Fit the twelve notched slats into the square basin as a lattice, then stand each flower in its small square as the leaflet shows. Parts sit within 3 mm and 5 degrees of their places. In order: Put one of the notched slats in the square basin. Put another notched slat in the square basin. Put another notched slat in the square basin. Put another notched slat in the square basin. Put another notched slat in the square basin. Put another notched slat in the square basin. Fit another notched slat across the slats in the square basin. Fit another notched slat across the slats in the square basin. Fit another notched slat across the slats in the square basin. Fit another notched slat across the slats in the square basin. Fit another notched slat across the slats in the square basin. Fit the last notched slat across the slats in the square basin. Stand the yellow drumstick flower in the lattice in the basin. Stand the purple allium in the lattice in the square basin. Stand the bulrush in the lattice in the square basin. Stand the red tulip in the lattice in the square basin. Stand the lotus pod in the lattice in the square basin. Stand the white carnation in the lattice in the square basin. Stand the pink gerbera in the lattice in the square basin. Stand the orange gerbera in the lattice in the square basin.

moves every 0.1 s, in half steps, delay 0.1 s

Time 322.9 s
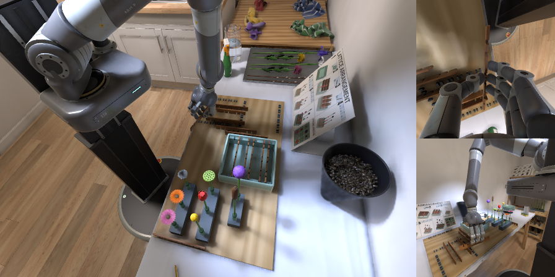C554 R474686420479597515423474558000t500488676i530511678m500511678r470511678e483525380

R521482457499562502500
R522482455500562500500
R522484455498562499500
R520486458497562501500
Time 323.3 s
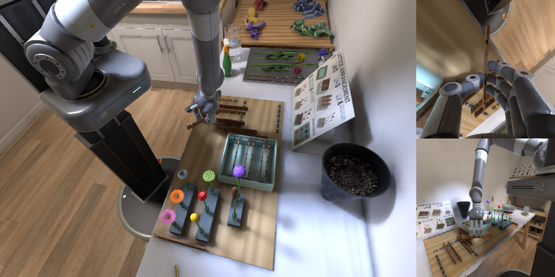C554 R478682411486597522454475585000t500488676i530511678m500511678r470511678e481521371

R520486458499562502500
R521488457500562500500
R521490457498562499500
R520490458497562501500
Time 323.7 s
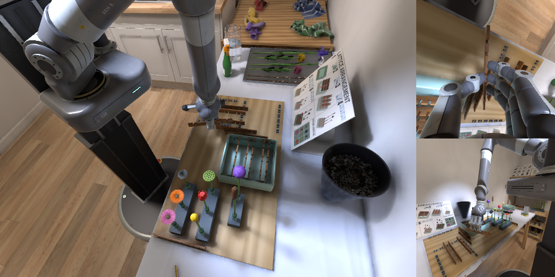C554 R483679402497597525500475597000t500488676i530511678m500511678r470511678e478517361

R520490458497562501500
R520492458497562501500
R522494460498564499500
R522494460498562499500e490496471
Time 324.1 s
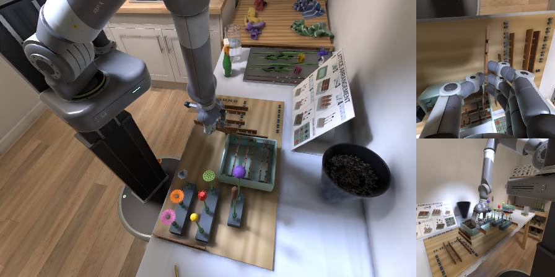C554 R488677392508597521546477586000t500488676i530511678m500511678r470511678e475514356

R520496458499562502500e492496474
R520498458499562502500e495496485
R521498461498562499500
R521500461497562498500
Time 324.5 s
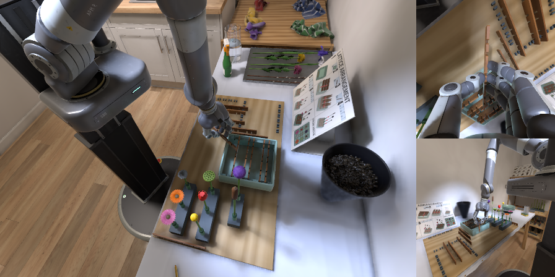C554 R494677382517598513584478550000t500488676i530511678m500511678r470511678e473513350

R522502460497562501500
R524504461497562501500
R524504461497562501500
R523506462497560501500
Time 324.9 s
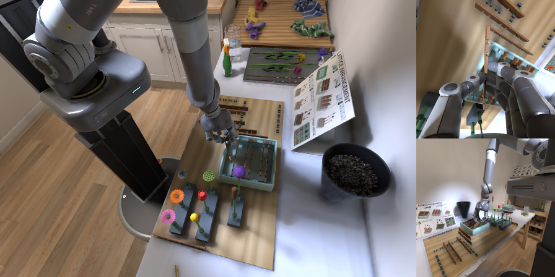C554 R499677373520598502598479505000t500488676i530511678m500511678r470511678e473513352

R520514467498552499500e511516504
R512524477498540499500e516526496
R508528486498522499500e517528491
R503524495e513526489
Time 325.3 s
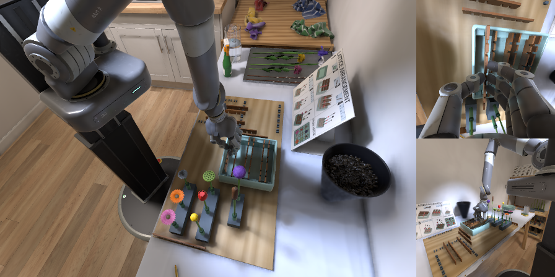C554 R502681367520598495595479476000t500488676i530511678m500511678r470511678e476516352

R501514498e509516493
R498506499e504508498
R499502502e501504498
Re500502500
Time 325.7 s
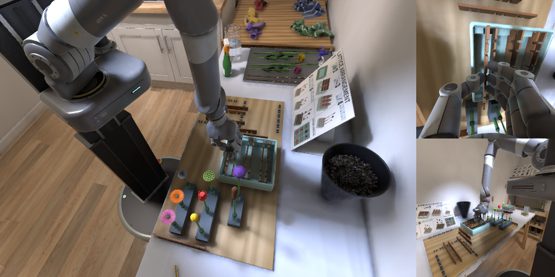C554 R502684367520598495595479475000t500488676i530511678m500511678r470511678e478520351

hold
hold
R500506500499500502500
R499512502
R501518503
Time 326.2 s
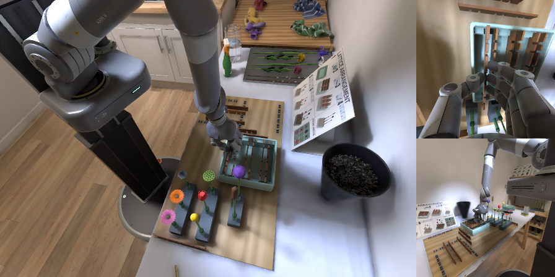C554 R502685367520598494595479475000t500488676i530511678m500511678r470511678e478521352

R502522501
R503520499e509522489
R503518499e507520488
R500512500e505514491
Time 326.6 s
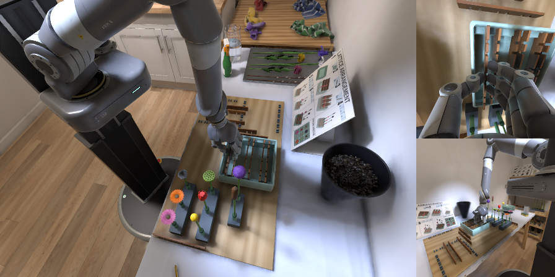C554 R503689367520598494595480475000t500488676i530511678m500511678r470511678e480525351

Re502506497
hold
hold
Rt500505498i500497499m500497499r500497499
Rt500499500i500499500m500499500r500499500
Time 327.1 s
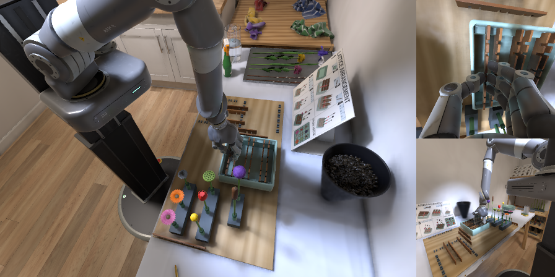C554 R503691367520598494595479475000t500488676i530511678m500511678r470511678e481527350

Rt500498500i500502500m500502500r500501500
Rt500497500i500503500m500503500r500503500
Rt500496500i500504500m500504500r500504500
Rt500493500i500504499m500504499r500505499
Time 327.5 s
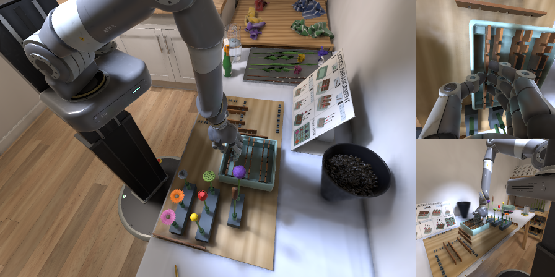C554 R503691367520598494595479475003t500488675i530514678m500514678r470514679e481527350

Rt500492501i500504500m500504500
Rt500490502i500504500m500504500r500504500
Rt500490502
Rt500489503i500504501m500504501
R498496499t500489503r500503501
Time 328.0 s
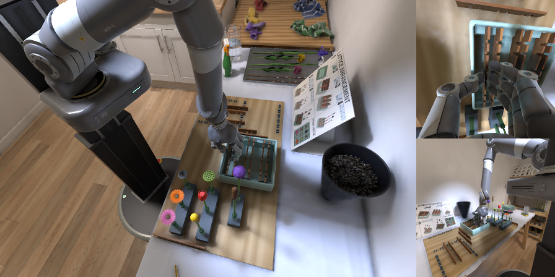C554 R503691367520598494595479475007t500486674i530516677m500516677r470517677e481527350

R498482499t500488503i500504501m500504501
R493468508500506500500t500489503r500501501
R485454521500514500500t500494502i500499500m500498500r500498500
R474460543498528499500t500503500i500497500
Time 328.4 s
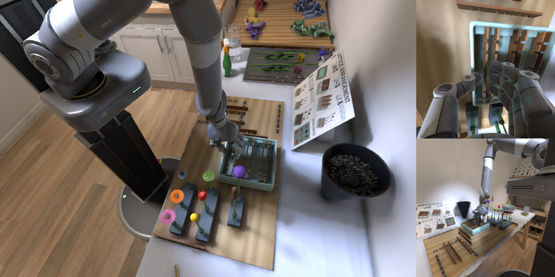C554 R502687368520598494594479474020t500476676i530519678m500520678r470519678e479523352

R461482565498548499500t500506499m500497500e503486558
R456498577497560501500e513506568
R464502579497562501500t500504499
R477504582497562498500
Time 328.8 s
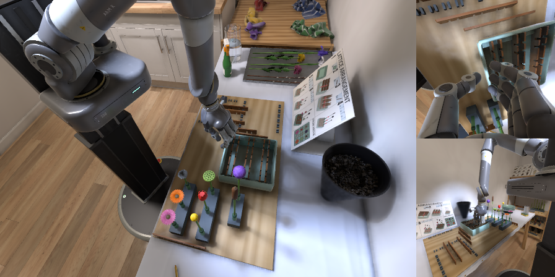C554 R495681380517598487580479445015t500479676i530517678m500517678r470517678e479519363

R491504581497560498500
R506504580498560499500
R515504576498562499500e509522552
R524504573498562499500
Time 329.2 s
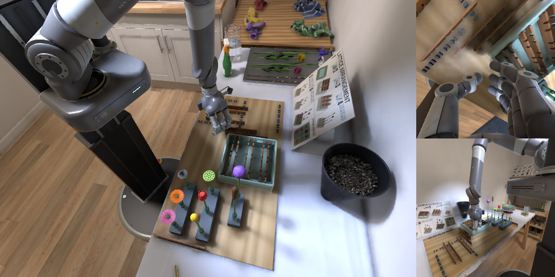C554 R493682400509597478540476412013t500481676i530517678m500517678r470517678e481523384

R537504574498562499500
R548506571498560499500
R557512564498560499500
R552526550498550499500
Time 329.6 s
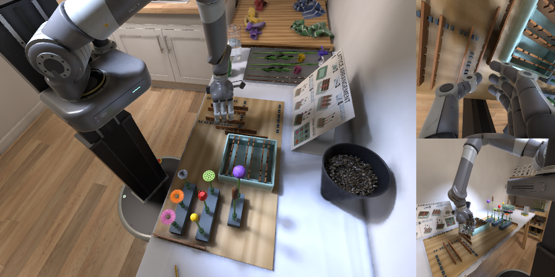C554 R500683414500597475501475403013t500481676i530517678m500517678r470517678e483529389

R536546533500530500500
R521548520501512498500
R509536508
R502522501501500498500
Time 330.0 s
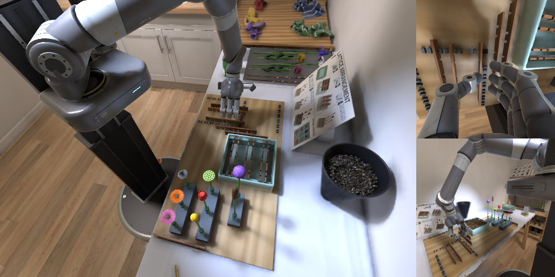C554 R508692423493596475476474407013t500481676i530517678m500517678r470517678e487541394

R500510500
R500504500
hold
hold
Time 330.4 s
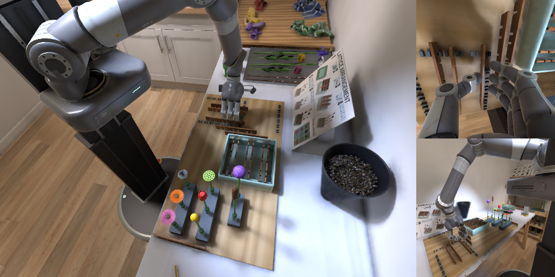C554 R509695423493597475475474407013t500481676i530517678m500517678r470517678e488544394

hold
R500510500
R497520501
R496522502
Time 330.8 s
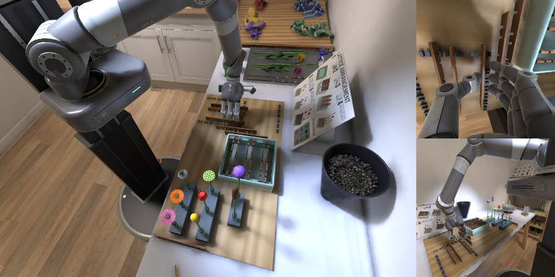C554 R508696423494597475476474407013t500481676i530517678m500517678r470517678e488546395

R498518503
R499518502
R502516501
R502508501
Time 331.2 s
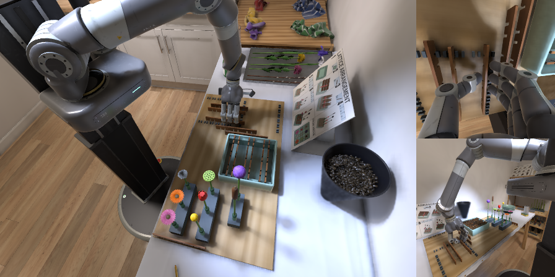C554 R508700424493597475476474407013t500481676i530517678m500517678r470517678e489549396

hold
hold
hold
Rt500505500i500494500m500494500r500495500
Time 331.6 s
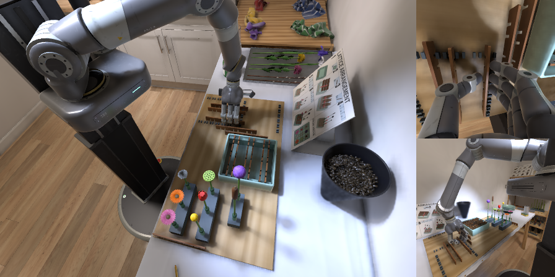C554 R508701424494597475476474407013t500481676i530517678m500517678r470517678e489550396

hold
Rt500505500r500495500
Rt500505500i500494500m500494500r500494500
Rt500503500m500495500r500494500
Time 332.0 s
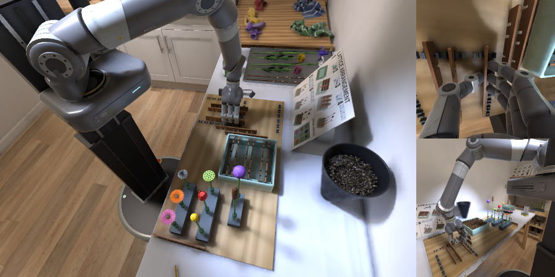C554 R508701424494597475476474407003t500485676i530511678m500512678r470512678e489550396

Rt500501499i500499499m500499499r500499499
Rt500505497i500498498m500498498r500499498
Rt500509496i500497498m500497498r500498498
Rt500511495i500495498m500495498r500496498
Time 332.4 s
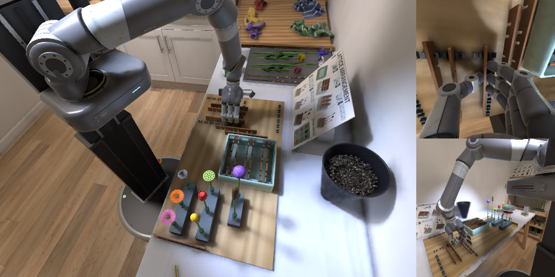C554 R508701424494597475476474407001t500485676i530510678m500510678r470511678e489550396

Rt500510496
R500494500
R500480500r500495498
R499466502
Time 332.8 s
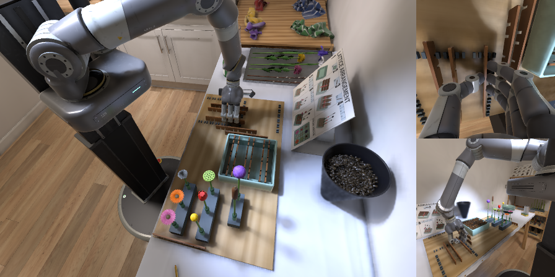C554 R508700424494597475476474407000t500487675i530510678m500510678r470511678e489549396

R501454505
R501454505
R501464505
R501478503
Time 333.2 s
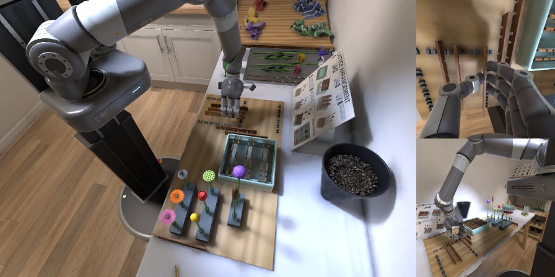C554 R508691425494597475475474406000t500487675i530510678m500510678r470511678e487542394

R500488500
hold
hold
hold
R503492488
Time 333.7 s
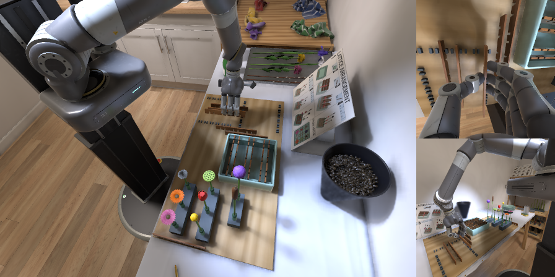C554 R509689425494597475476474407000t500487675i530510678m500510678r470511678e487540394

R505484473
R510474452497500501500
R513466436
R517460421497502501500
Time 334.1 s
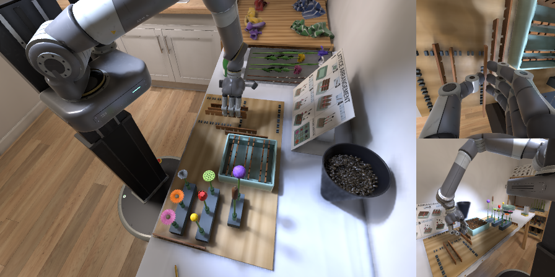C554 R510686419494596474476473407000t500487675i530510678m500510678r470511678e486536390

R518458411497502501500
R520462405496500502500
R520470405496500502500
R521476403495500501500
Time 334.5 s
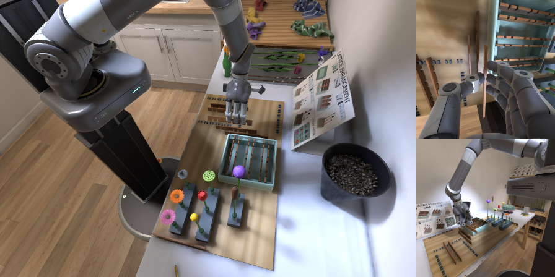C554 R514677400493596472475472407000t500487675i530510678m500510678r470511678e484528377

R522482401
R520488400495500501500
R520492400
R520500400496500500500
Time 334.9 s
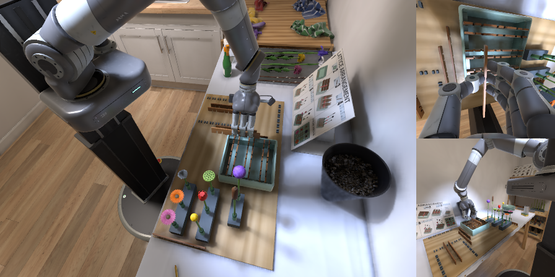C554 R518673378492595469475468408000t500487675i530510678m500510678r470511678e482524365

R520508400496500500500e498508461
R520518400496502500500
R521524407496502500500
R516534419
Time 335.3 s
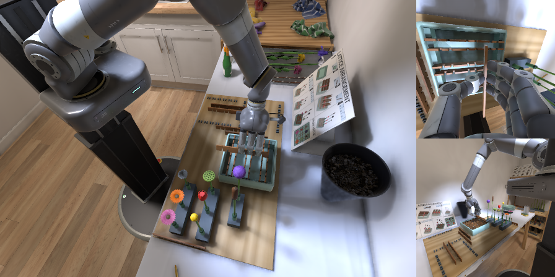C554 R523674356492594467475466409000t500487675i530510678m500510678r470511678e481526354

R511540439497500501500
R507536465
R504526489
R500514500
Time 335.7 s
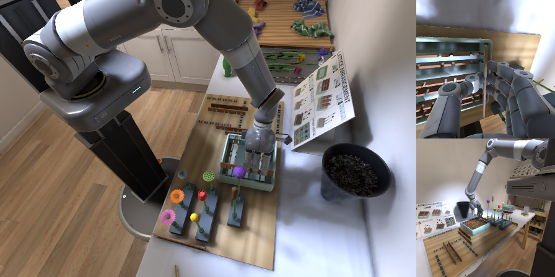C554 R526682342491593465475464410000t500487675i530510678m500510678r470511678e483533348

R499506502
R500502500
hold
hold
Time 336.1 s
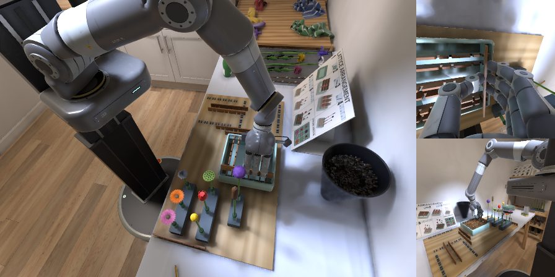C554 R526684342491593465475464410000t500487675i530510678m500510678r470511678e484535348

hold
R500506500
R500512500
R500512500
R499510502
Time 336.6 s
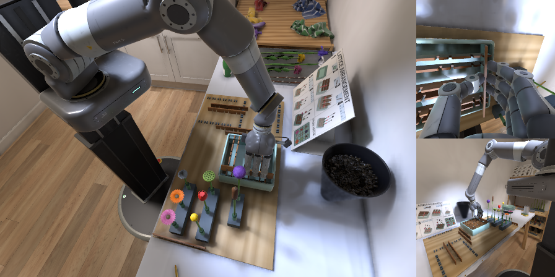C554 R526686342491593465475464410000t500487675i530510678m500510678r470511678e485536348

R501510503
R501508503
R501506503
R499506502
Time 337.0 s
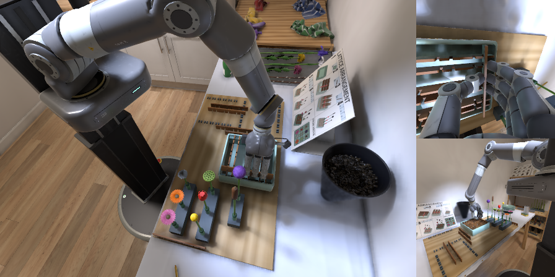C554 R526688342491593465475464410000t500487675i530510678m500510678r470511678e485538349

R498504499
R499504497
R500502500
R501502503
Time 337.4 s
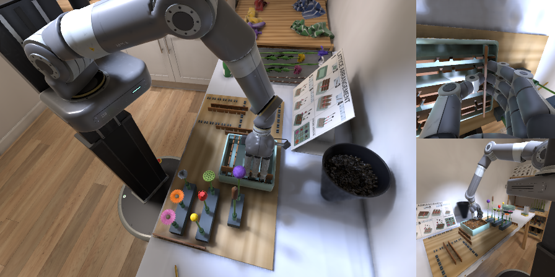C554 R526689342491593465475464410000t500487675i530510678m500510678r470511678e486539349

hold
R500502500
R499502497
hold
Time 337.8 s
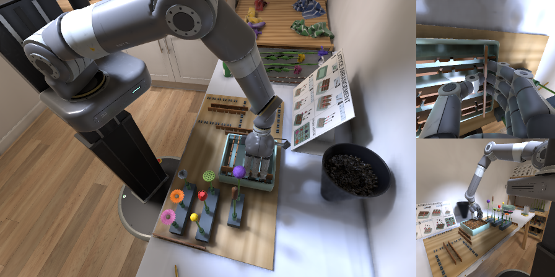C554 R526689343491593465475464410000t500487675i530510678m500510678r470511678e486539349

hold
hold
Rt500506498i500496499m500496498r500497499
Rt500502499i500499499m500499499r500499499
Rt500499500i500501500m500501500r500501500
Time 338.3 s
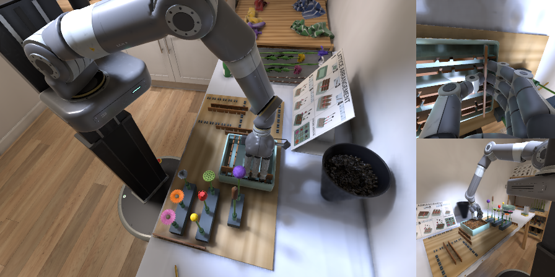C554 R526689342491593465475464410001t500486676i530510678m500510678r470511678e486539349

Rt500498500i500502500m500502500r500502500
Rt500497500i500504500m500503500r500503500
R500500500t500497500i500504500m500504500r500504500
hold
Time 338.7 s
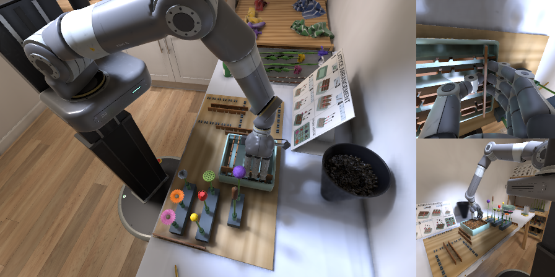C554 R526690342491593465475464410005t500484676i530512678m500513678r470513678e486539349

Ri500503500m500503500
Rt500499500
R499496495i500502500
R498492492
R498482492
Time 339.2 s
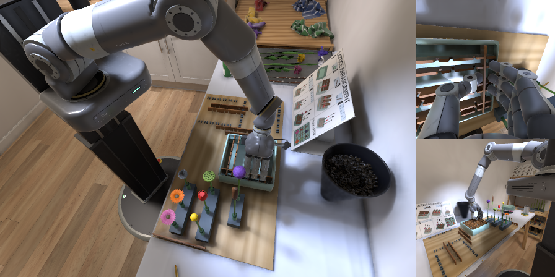C554 R526689342491593465475464410010t500482676i530516678m500516678r470516678e486539349

R497470493
R492450498
R488432500
R474416501
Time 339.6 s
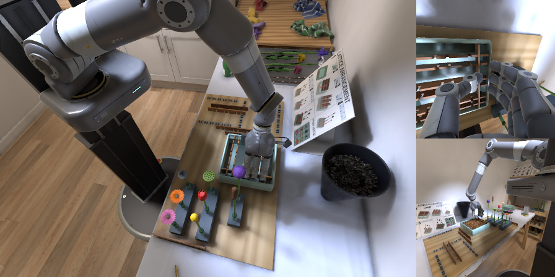C554 R525682341492593465475464410011t500482676i530516678m500516678r470516678e483533348

R460406501
R453402500500500500500
R453400500
R452400499
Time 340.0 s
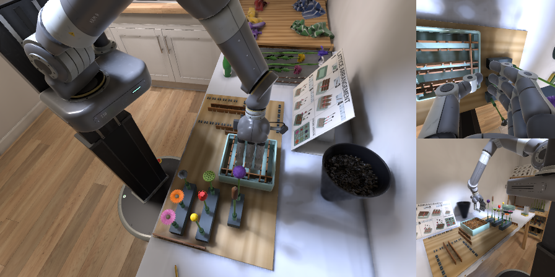C554 R517662341493593465475464410011t500482676i530516678m500516678r470516678e472514347

R452402499
R448406490
R446410477
R443420459
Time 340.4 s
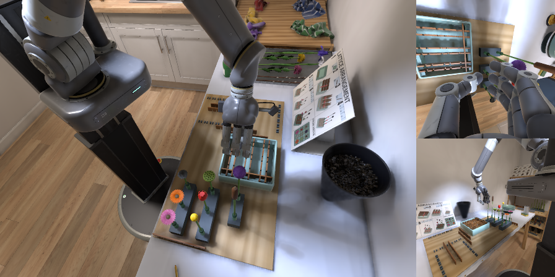C554 R507640340493593465475464410011t500482676i530516678m500516678r470516678e455496348

R440434441505500503500
R442458421512500500500
R446482407518502497500
R451502398518500497500
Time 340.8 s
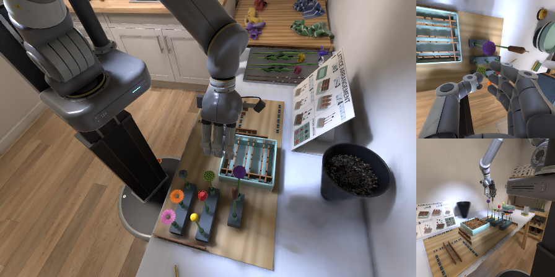C554 R494626328494595468475468409011t500482676i530516678m500516678r470516678e436484347

R459516396515500498500
R463526398515500498500
R464530397515500498500
R463530398514500497500e472528430
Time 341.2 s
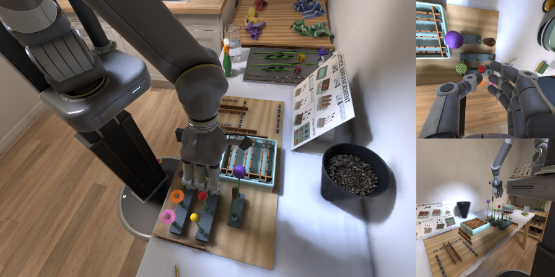C554 R483630303496598483475482405011t500482676i530516678m500516678r470516678e424487330

R465530400512500496500e470532429
R466530401514500497500e465538423
R465532400514500497500
R463534398515500495500e446558414
